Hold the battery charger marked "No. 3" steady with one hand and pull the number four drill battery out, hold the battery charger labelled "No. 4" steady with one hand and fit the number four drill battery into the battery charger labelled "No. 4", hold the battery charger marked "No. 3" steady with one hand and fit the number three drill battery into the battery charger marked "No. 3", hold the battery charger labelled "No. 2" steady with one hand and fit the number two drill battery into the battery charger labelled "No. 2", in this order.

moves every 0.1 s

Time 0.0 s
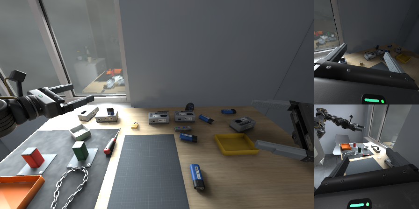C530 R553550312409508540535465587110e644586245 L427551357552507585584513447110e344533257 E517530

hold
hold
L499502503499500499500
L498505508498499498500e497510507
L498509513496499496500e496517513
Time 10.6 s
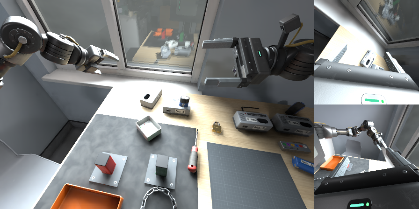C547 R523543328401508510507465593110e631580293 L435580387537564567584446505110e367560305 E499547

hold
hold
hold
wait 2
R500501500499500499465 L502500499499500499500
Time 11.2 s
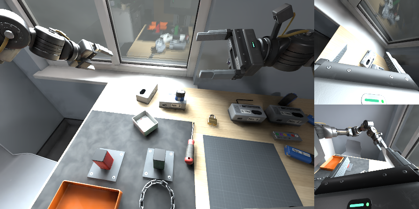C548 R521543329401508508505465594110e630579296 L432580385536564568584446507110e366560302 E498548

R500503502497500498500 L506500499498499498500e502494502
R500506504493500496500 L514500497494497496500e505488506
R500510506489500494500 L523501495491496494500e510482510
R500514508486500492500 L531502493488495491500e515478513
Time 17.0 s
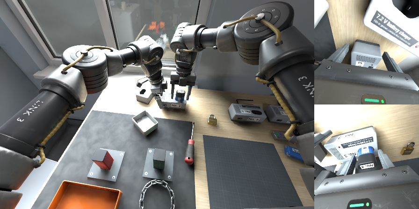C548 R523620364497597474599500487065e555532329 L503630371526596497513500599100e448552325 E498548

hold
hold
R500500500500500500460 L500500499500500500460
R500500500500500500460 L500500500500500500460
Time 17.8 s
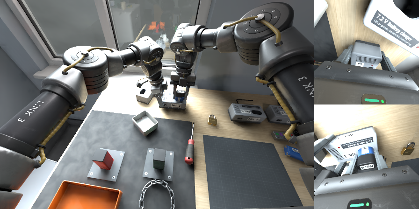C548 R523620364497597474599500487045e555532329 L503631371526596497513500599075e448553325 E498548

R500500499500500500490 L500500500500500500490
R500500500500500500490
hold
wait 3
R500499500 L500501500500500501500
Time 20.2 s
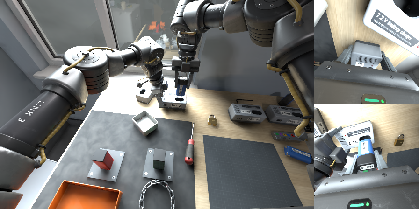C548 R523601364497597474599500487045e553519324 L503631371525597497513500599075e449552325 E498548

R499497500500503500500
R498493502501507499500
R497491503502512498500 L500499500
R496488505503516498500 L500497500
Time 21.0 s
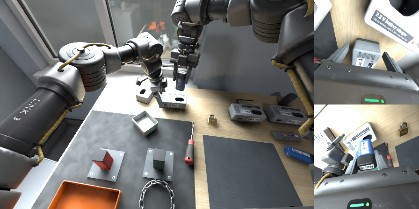C548 R521595367492598481589498454045e554516323 L502626371526596497513500599100e447549325 E498548

R493489509503519499500e499494497 L492464501501500500510e490470500
R492490510502519499500 L490464501503503500500
R491491510502519499500 L486470500505506500500
R491493511502519499500 L483480501508510499500
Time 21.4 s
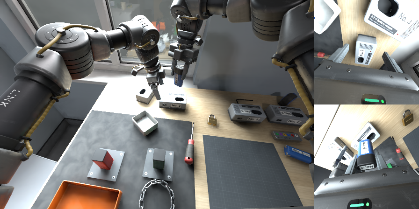C548 R517591372489598486574498432045e552515323 L498612372526597500516496599100e440539325 E498548

R491494512502519500500e495500500 L481488501510513499500
R491496512502519500500e494501500 L480493501512515499500
R491496512501519500500e493504500 L481493501513516499500
R490499512501520501500 L481494501514516500500
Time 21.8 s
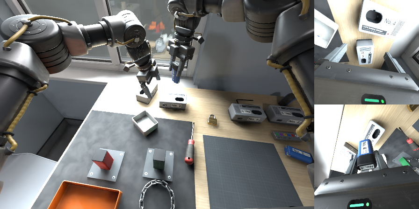C548 R514589376487599491553500415045e549516323 L491609372528595510535480592110e425535325 E498548

R490500512501519501500 L480495501514515500500
R491503512501519501500 L479495501514515501500
R492504512501519501500e496507502 L480495501513515501500
R491505511501519502500e498508503 L481495500513515502500
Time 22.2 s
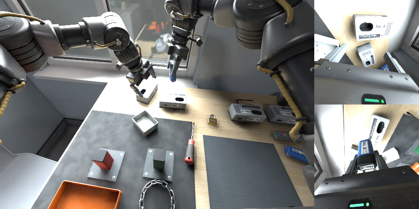C548 R510590381483599496529501404045e547520324 L483607373531593522553464577110e412534323 E498548

R492506511501519502500e498508503 L480495500514515503500
R492508510501519502500 L480495500514514503500
R493509510500519502500 L480496501514514504500
R493510509500519502500 L480496501514514504500
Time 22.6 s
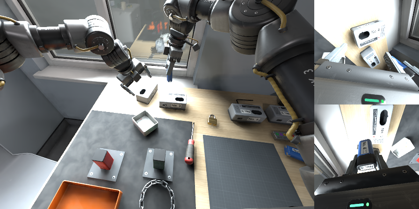C548 R507593385481598502503502400045e546524325 L475605373532589533568454557110e401532319 E498548

R494511508500519503500 L480495501515514505500
R495511507500520503500e510508504 L479496500514514505500
R496511506500519504500e512507504 L480497500514513506500
R496510505500517503500e510507503 L480498500514513506500
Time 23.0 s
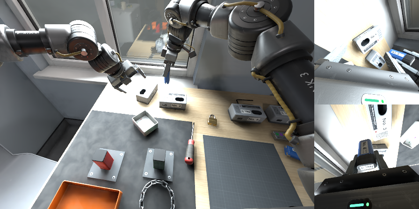C548 R505598388478597507476501403045e548528327 L467603373533584544581451533110e390532315 E498548

R497509504500514503500 L481500500515513507500
R497506503500510502500 L484504499515512508500e482502491
R499503501500506501500 L490508499515512508500
L499510499514512508500
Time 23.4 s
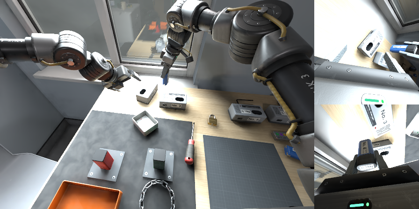C548 R504601390476597510462500408045e551531328 L461605373533577555589456508110e383533312 E498548

L506513500514511508500
R500499500 L512513501514511509500
L515512501515511510500
L516511501515510510500
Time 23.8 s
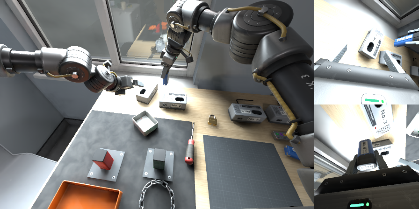C548 R504601390476597510461500408045e551531328 L464610373534569564594468486110e384538313 E498548

L516511500515510510500
L517510501514510511500
L517509501514509511500e516509509
L516508501513508510500
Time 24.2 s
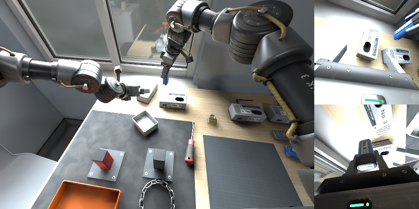C548 R504601390477597510461500408045e551531328 L471614374533561572594487468110e390543317 E498548

L514507501512506509500
L508505501508504506500
L505502500505503503500
hold
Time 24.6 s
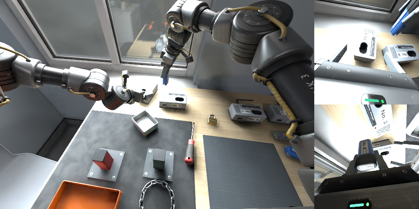C548 R504601390476597510461500408045e551531328 L475616374533555577592500461110e393546319 E498548

hold
hold
hold
hold
R498499499 L500502500500500500490
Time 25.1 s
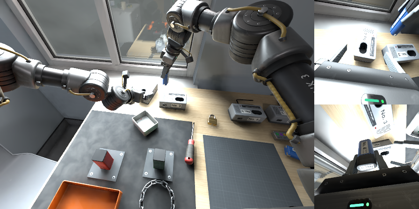C548 R504601390476597510461500408045e551531328 L475616374533555577592500461110e393546319 E498548

R495500498 L501505500
R488500496 L501510501
R482500495 L502516502
R475500493 L502520502
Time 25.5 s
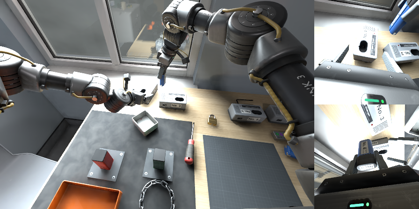C548 R499602389476597510461500408045e548531328 L476621375533555577592500461100e393549319 E498548

R471501492500500501500 L501522502
R469501491 L500520502
R470501492 L501517501
R470501491 L501511501
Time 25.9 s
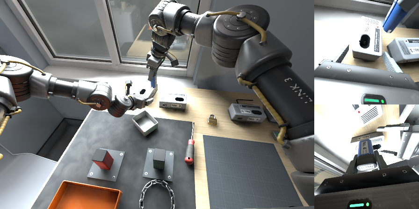C548 R486603385476596510461500408045e540532327 L476629376533555577592500461100e394556320 E498548

R471501491500501500500 L501506500
R471501492 L500502500
R473502492 Le502497501
R479504494
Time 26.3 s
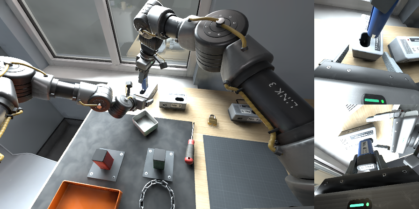C548 R475604382476597510460500408045e530534324 L476630376533555577592500461100e395557320 E498548

R487506496
R494508498
R499507499
R500505500
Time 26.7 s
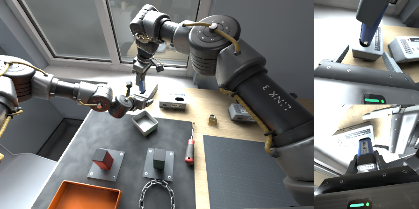C548 R473607381476596510460500408045e527536324 L476630376533555577592500461100e395556320 E498548

hold
hold
hold
L500500500500500500460
L500500500500500501460
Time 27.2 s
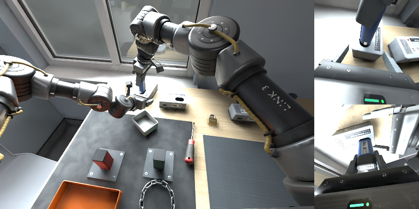C548 R473607381476596510460500408045e527537324 L476630376533555577592500461100e395556320 E498548

L500500499500500501460
L500499499500500500460
L500499499500500500460
L500499500500500500490
L500499500500500500490
L500499500500500500490
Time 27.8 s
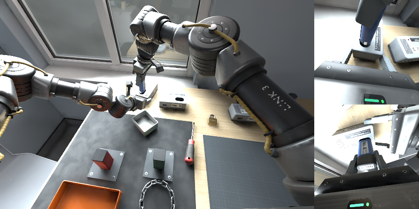C548 R473607381476596510460500408045e527537324 L476630376533555577592500461075e395556320 E498548

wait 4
R501500499
R501501499
R500503499
R500504500
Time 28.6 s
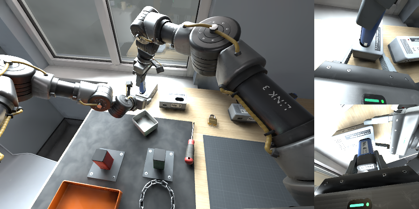C548 R473608381476596510460500408045e527537324 L476630376533555577592500461075e395556320 E498548

R500505500
R501505500
R501505500
R501504499
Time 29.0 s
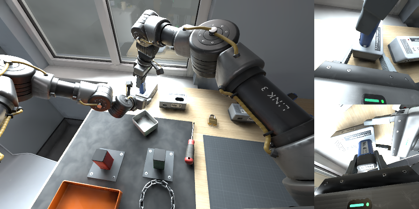C548 R473610381476596510460500408045e528539324 L476630376533555577592500461075e395556320 E498548

R500503499500499500500
R500502499
hold
hold
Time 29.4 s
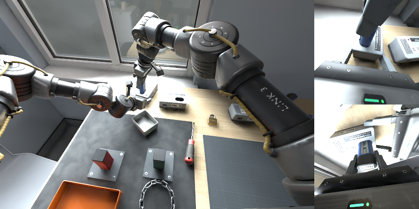C548 R473611381475596510461500408045e528539325 L476630376533555577592500461075e395556320 E498548

hold
hold
hold
R501498499
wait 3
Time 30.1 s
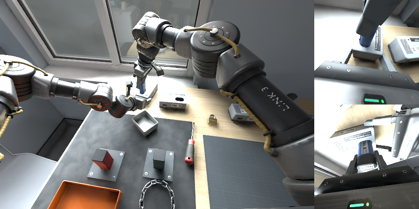C548 R473611381475596510461500408045e528539325 L476630376533555577592500461075e395556320 E498548

R500501499
R500504499
R500509499
R501513499
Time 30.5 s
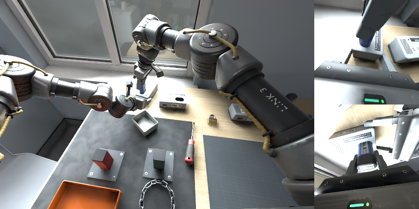C548 R473614381475596510461500408045e528540325 L476630376533555577592500461075e395556320 E498548

R501516499
R501515499
R501512499
R501510499
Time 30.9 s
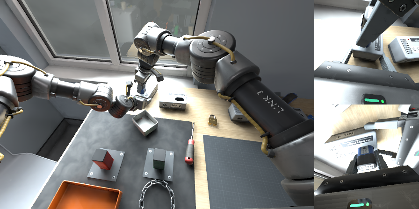C548 R473619381475596510461500408045e529544326 L476630376533555577592500461075e395556320 E498548

R501510499
R501512499
R501512499
R501510499
